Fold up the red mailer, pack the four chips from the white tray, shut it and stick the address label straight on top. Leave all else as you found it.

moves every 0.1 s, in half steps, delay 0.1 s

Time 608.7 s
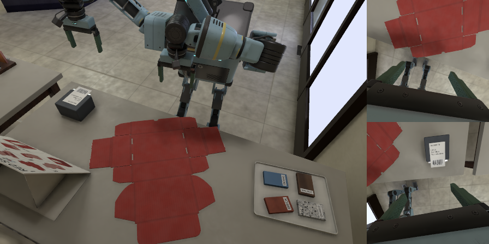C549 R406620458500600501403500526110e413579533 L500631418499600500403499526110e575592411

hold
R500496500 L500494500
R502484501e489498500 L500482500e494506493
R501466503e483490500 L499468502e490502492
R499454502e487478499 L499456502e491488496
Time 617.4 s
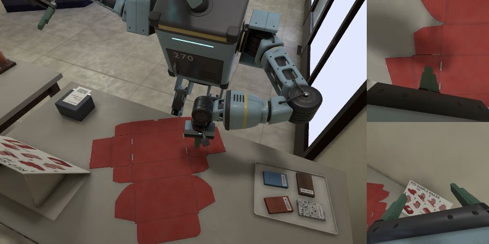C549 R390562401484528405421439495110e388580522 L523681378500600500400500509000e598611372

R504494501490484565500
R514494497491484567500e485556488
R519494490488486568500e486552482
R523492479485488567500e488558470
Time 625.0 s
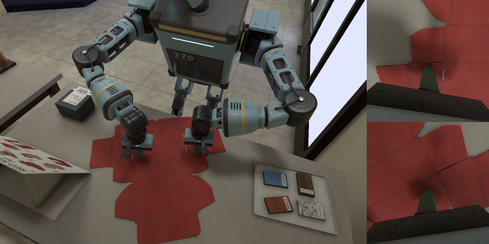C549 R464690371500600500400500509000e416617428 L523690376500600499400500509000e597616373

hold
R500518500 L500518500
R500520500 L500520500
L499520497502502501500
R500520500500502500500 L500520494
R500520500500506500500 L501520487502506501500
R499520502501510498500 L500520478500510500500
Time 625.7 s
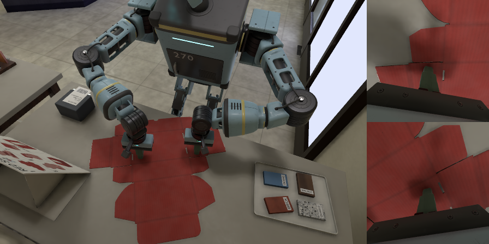C549 R464690371500600499400500510000e416617428 L523690376500600500400500510000e597616373

R499520502503512499500 L500520468500512500500
R499520504503514499500e500502500 L500520461500514500500
R499520504502518501500 L500520457500516500500
R498520506502520501500 L498520454498518499500
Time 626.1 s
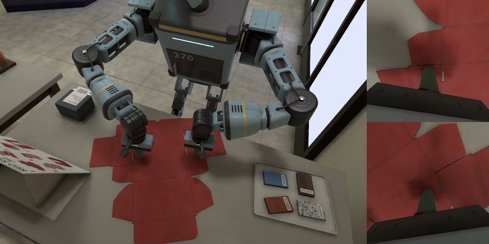C549 R464690371500600499402500519000e416617428 L523690372500600501402500519000e597616373

R499520508503520499500 L497522454498520499500
R499520508503520499500 L497522452498520499500
R501520509502522501500 L497522452500520500500
R500504496500498500500 L500504496500500500510
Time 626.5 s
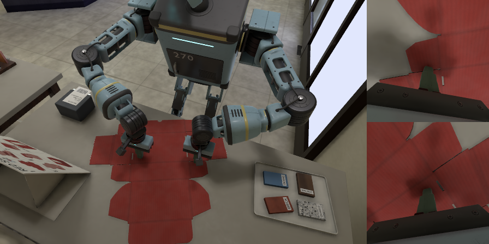C549 R463690372500600499406501533000e416617429 L523690365500600501405500531000e596615372

L500502496500500500505
hold
hold
hold
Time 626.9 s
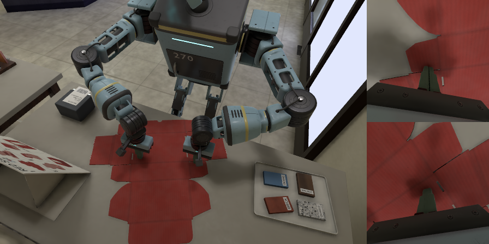C549 R463690371500600499405501530000e416617429 L522690365500600501405500531000e596615372

L500496500
L502488494
L512484468
L528490440
L535494428
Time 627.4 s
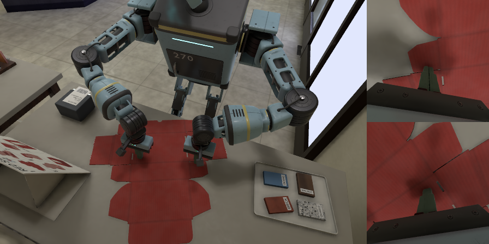C549 R463690371500600499405501530000e416617429 L524688362500600501405500531000e597614372

L535494426
L530500424
L522510427
R500508500 L511518455
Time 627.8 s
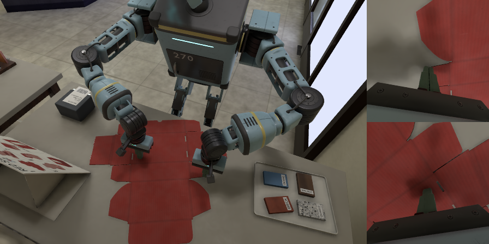C549 R463690371500600499405501530000e416616429 L531686346500600501405500531000e600613373

R500510500 L504522484
L501520498
L498514499
L491506495
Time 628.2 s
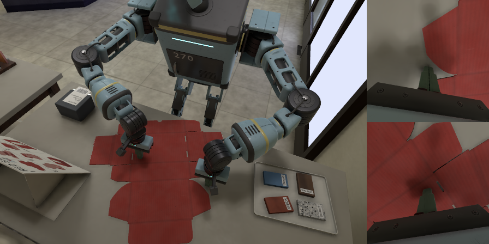C549 R463690371500600499405501530000e416617429 L533690341500600501405500531000e599615373

L485506490
L482506485
L484506481
L486506475
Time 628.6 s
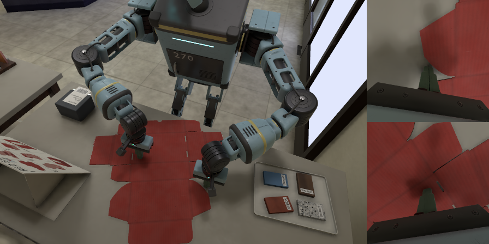C549 R463690371500600499405501530000e416617428 L531690339501600501405500531000e596616372

L485506473499502502500
L482506469
L480506464
L479506466
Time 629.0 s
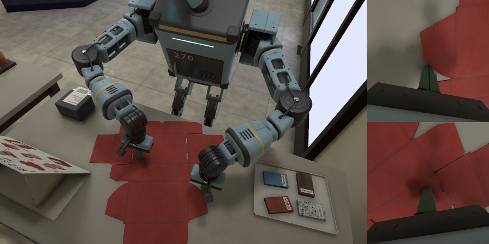C549 R463690371500600499405501530000e416617428 L528690334500600501405500532000e591616372

L477506465498502499500
L476506467
L474506466
L474506466499502502500
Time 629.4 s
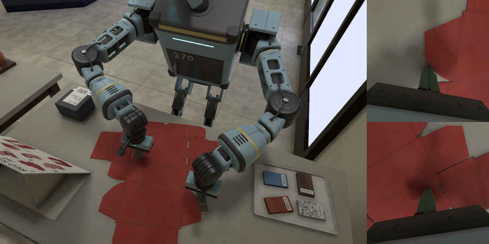C549 R463690371500600499405501531000e416617428 L524690328501600501405500532000e583617372

L474506468
L472506468
L472506468
L471506469498502499500
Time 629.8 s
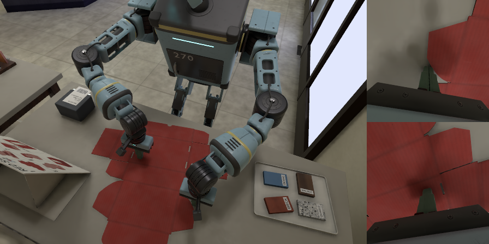C549 R463690371500600499405501531000e416617428 L519690322500600501406500533000e573618372

L473506475
L475506475
L479506481
L485506488
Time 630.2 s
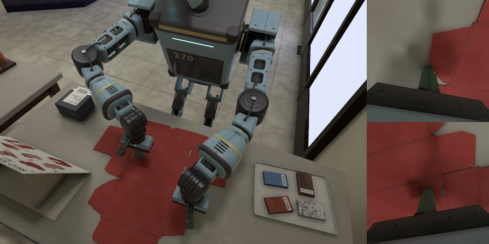C549 R463690371500600499405501531000e416617429 L514690316501600501406500534000e559619375

L490504492
L500496496
L504486500
L506484500
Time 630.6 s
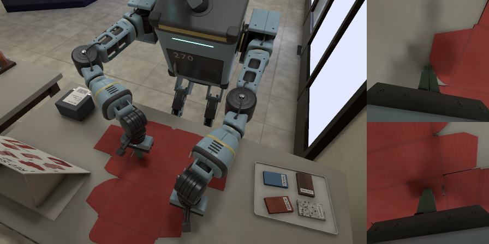C549 R463690371500600499405501531000e416617429 L513690315501600501406500534000e553620377

hold
hold
hold
hold
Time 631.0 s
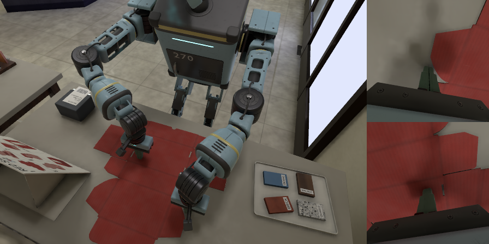C549 R463690371500600499405501530000e416617429 L513688315501600500406500534000e557618376

hold
L499502497
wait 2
L501500498
hold
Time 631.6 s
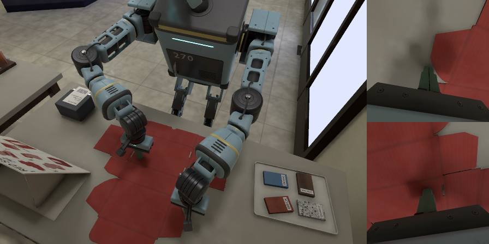C549 R463690371500600499405501530000e416617429 L513688314500600500406500534000e556619376

L502500501
R499502502 L515498510500502500500
R499492502 L533494519500504500500
R498484495 L543492527499506502500
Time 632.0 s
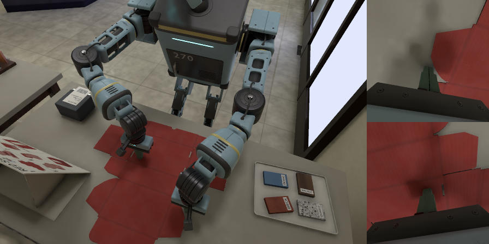C549 R463690371501600499405501530000e416617429 L514688315501600500406501535000e560618375

R493482467500502500500 L543494538499506502500
R487492446502504501500 L542498551502506501500
R483496433 L537502559502506501500e579486496
R485500438502502501500 L528508556502506501500
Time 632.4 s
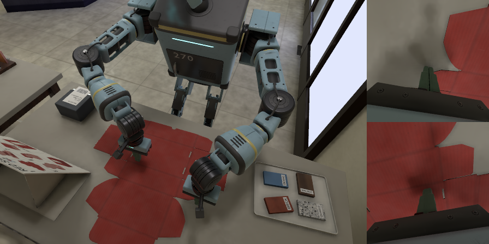C549 R462688365500600500405500532000e419616426 L523686323500600499408500539000e581616371

R491508462500502500500 L516514536
R495520490 L505522515
R496520499 L499520502
R500516500 L496514500
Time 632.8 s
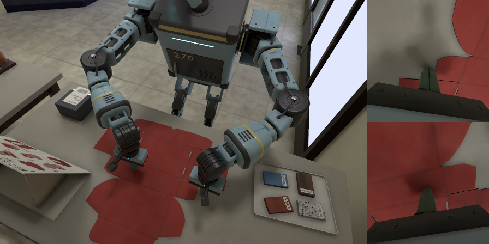C549 R460689357500600501406500533000e425617423 L527689331499600500409500541000e590615372

R502516501 L490508503
R502520501 L481506505
R502522501 L476506508
L481506505
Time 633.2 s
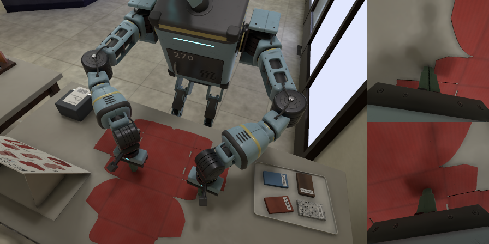C549 R459690357500600500406500533000e426618423 L525690332500600500409500541001e588616372

L483506504
hold
hold
L488504504
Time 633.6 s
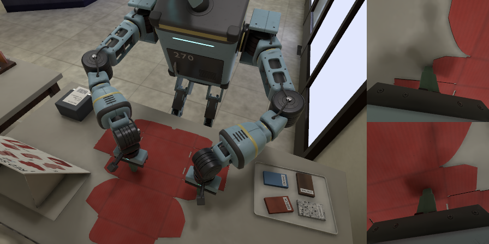C549 R459690357500600500406500533000e426618423 L525690332501600499408501540000e586616372

L490502503
L490498503
L489492502499502504500
L489482502489502506500
L487476501479502511500
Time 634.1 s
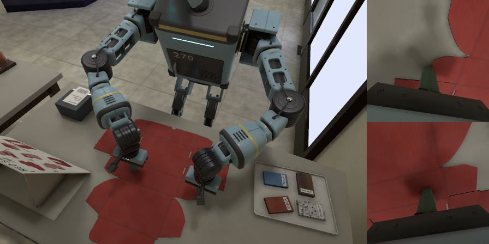C549 R459690357500600500406500533000e426618423 L525690332501600499409501541000e587616371

L483472504473502513500
L481472505473500513500
L477472508475494514500
L473472509479490515500
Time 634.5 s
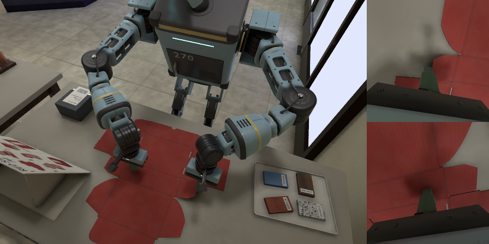C549 R459690357500600500406500533000e426618423 L523684332494598480408503540000e595612372

L470476512486486514500
L467478513493484512500
L460480514506496502500
L453482516520508493500
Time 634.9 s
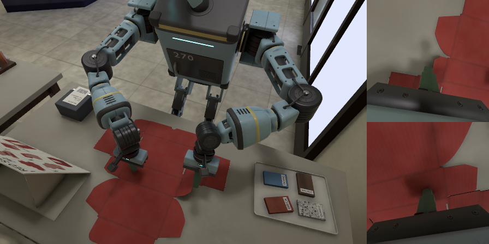C549 R459690357500600500406500533000e426618423 L519678334489594466404499529000e597610372

L447492516528508487500
L447504516530502488500
L449516516532500489500
L454524514530500490500
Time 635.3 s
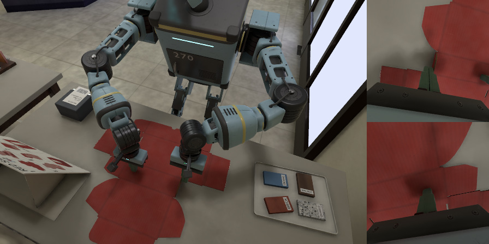C549 R459690356500600500406500533000e426618423 L508676338495599484406500533000e583609371

L461530513520500493500
L469536509510500497500
L478538507
L487538501
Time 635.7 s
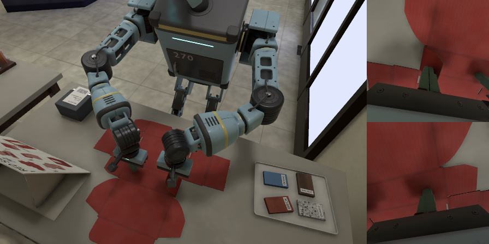C549 R459690356500600500406500533000e426618423 L500681341500600500406500533000e569614372

L491534501
L494526500
L496522499
L499520497
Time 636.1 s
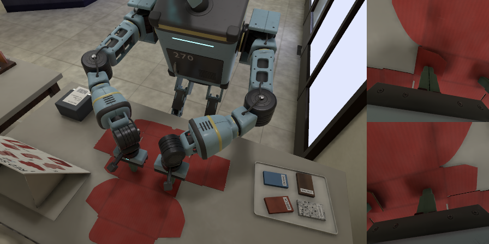C549 R459690356500600500406500533000e426618423 L498688342500600500406500533000e566617373

hold
hold
R502504501 L501516498
R495488502
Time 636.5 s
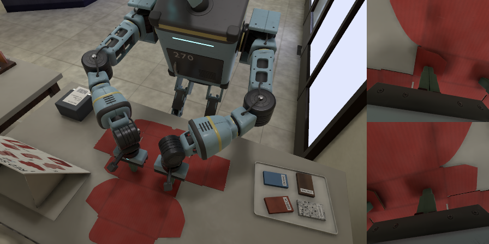C549 R459690356500600500406500533000e426618423 L497688342499600500406499533000e566618373

R460474514500496500500
R421468525500494500500
R399480534501492498500
R399496534501492498500
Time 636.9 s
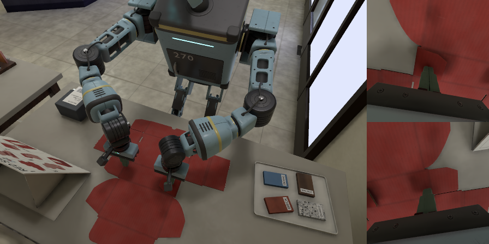C549 R448685361500600500405500530000e418615427 L497688342499600500406499533000e566618373

R400514532502492501500
R409524529502494501500
R444528517500496500500
R479526505500498500500
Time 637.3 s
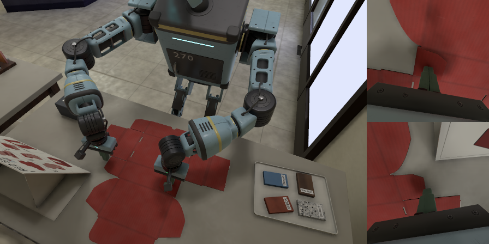C549 R428688368500600500403500525000e406615437 L497688342499600500406499533000e566618373

R499522497
R503518497
R508510495
R516508491
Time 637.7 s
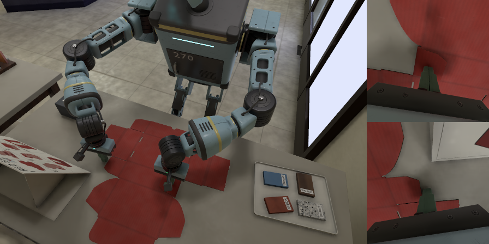C549 R428691368500600500403500524000e405617438 L497688342499600500406499533000e566618373

R525508490
R525508490
R520508493
R520508493
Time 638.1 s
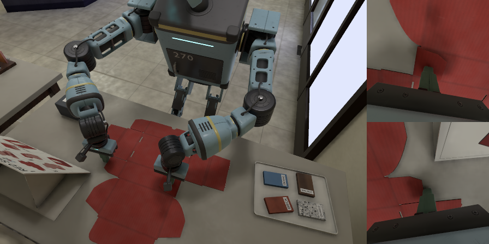C549 R429691367498600501403498525000e406617436 L497688342499600500406500533000e566618373

hold
hold
R515506495
R510504495
R510500495
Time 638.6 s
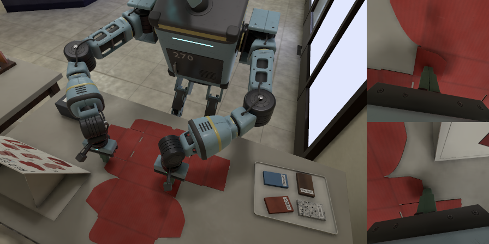C549 R429691367498600501403498525000e407617436 L497688342499600500406499533000e566618373

R510494495497498497500
R513486494487500501500
R513478494476500506500 L501516498
R516474493472498506500
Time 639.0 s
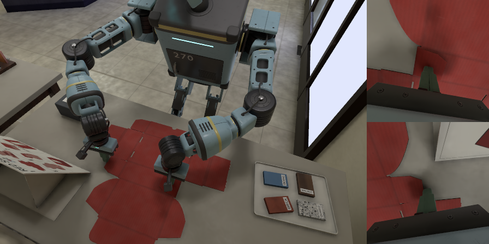C549 R430689367496600495403498526000e405616438 L498688342499600500406499533000e566618373

R518470492470498505500e477480521
R525470490471504504500e479478520
R530472490473510502500e486486514
R534476490479516498500
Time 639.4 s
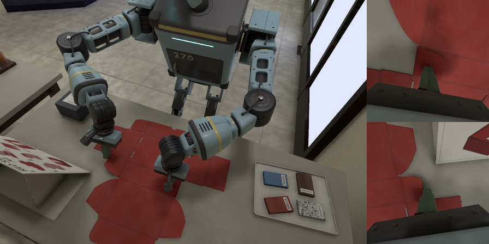C549 R432683366490596474404497529000e400611443 L498688342499600500406500533000e566618373

R537478489487516495500
R542480486505504493500
R550482483520494493500
R555496481528492489500
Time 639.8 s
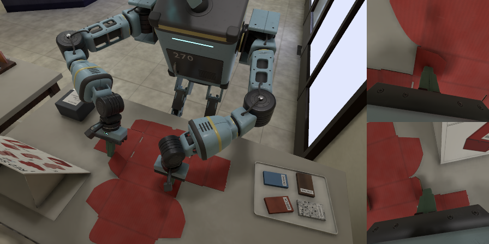C549 R439677364489595472406500535000e400610442 L498688342499600500406500533000e566618373

R553506480530496488500
R550516481532500489500
R548524482530500490500
R540532486520500493500
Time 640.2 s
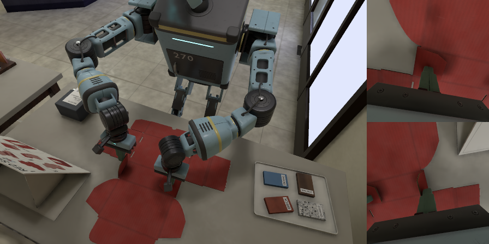C549 R450678360497600493406500533000e412610430 L498688342499600500406499533000e566618373

R530536488510500495500
R521538491
R514538492
R507532494
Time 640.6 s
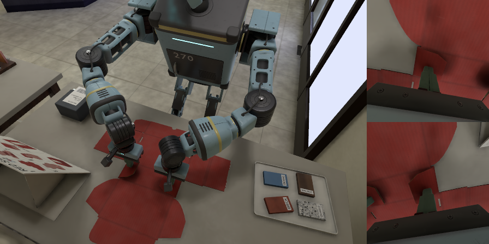C549 R456685358500600501406500533000e421615425 L498688342499600500406499533000e566618373

R503528497
R501522498
R498520499
R498520499
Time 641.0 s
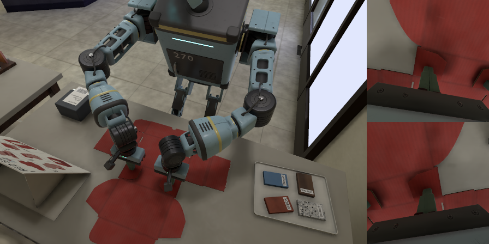C549 R457689358500600500406500533000e423617424 L498688342499600500406499533000e566618373

hold
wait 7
R496500499 L500496500
R494478500 L503476497
R483454504 L514452492e516466491
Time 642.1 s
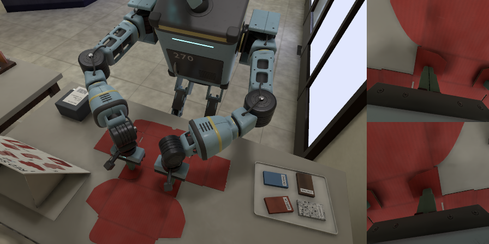C549 R457689358500600501406500533000e423617424 L498688342500600500406500533000e566618373

R477438508499502502500 L522440493500498500540
R486436508500516500500 L517450496500484500540
R498440506500530500500 L503466499500470500540
R510456519500536500500 L497472501501464498540
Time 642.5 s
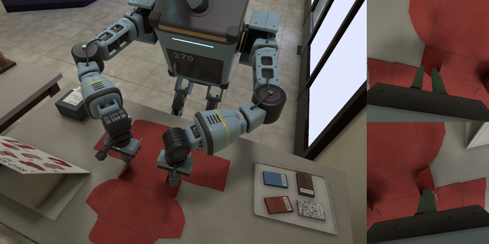C549 R454676359500600500408500540000e418611426 L501677341499600500403499525026e570611372

R519472540500536500500 L497472503501462498540
R525490553500536500500 L496476509500462500532
R525502557500538500500 L497478514500462500500
R525510557500538500500e475498520 L497486518500462500500
